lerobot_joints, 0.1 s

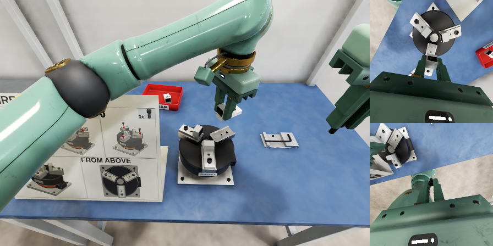R joints 149 57 -110 127 -91 115 -149, 325 -233 329, 0 0 -100, -4 -100 0, 11. L joints 93 -8 -70 72 132 -138 -111, 458 -91 219, 0 0 -100, 87 49 0, 25. Torso joints 335. Base. Camera 147 1 510, 68 1 -74, 1 -100 0
{"right_j1.pos": 149.4, "right_j2.pos": 56.5, "right_j3.pos": -110.2, "right_j4.pos": 127.4, "right_j5.pos": -91.3, "right_j6.pos": 114.8, "right_j7.pos": -148.7, "right_grip.pos": 10, "left_j1.pos": 93.4, "left_j2.pos": -7.7, "left_j3.pos": -70.5, "left_j4.pos": 72.0, "left_j5.pos": 132.2, "left_j6.pos": -137.6, "left_j7.pos": -110.9, "left_grip.pos": 23, "t1.pos": 334.6, "forward.pos": 0.0, "left.pos": 0.0, "turn_left.pos": 0.0}

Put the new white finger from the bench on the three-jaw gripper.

{"right_j1.pos": 149.4, "right_j2.pos": 56.5, "right_j3.pos": -110.2, "right_j4.pos": 127.4, "right_j5.pos": -91.3, "right_j6.pos": 114.8, "right_j7.pos": -148.7, "right_grip.pos": 0, "left_j1.pos": 93.1, "left_j2.pos": -7.6, "left_j3.pos": -70.5, "left_j4.pos": 72.1, "left_j5.pos": 131.9, "left_j6.pos": -137.5, "left_j7.pos": -111.0, "left_grip.pos": 0, "t1.pos": 334.6, "forward.pos": 0.0, "left.pos": 0.0, "turn_left.pos": 0.0}
